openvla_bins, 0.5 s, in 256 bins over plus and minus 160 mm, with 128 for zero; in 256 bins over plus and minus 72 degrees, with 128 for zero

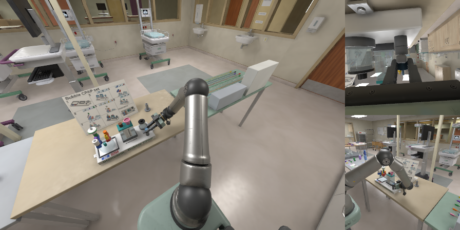R -174 98 790, -78 61 -10, 54 59 -60, 20. Base. Camera 707, 0 -72 -69

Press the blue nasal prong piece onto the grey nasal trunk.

133 119 124 128 129 127 81 128 128 128
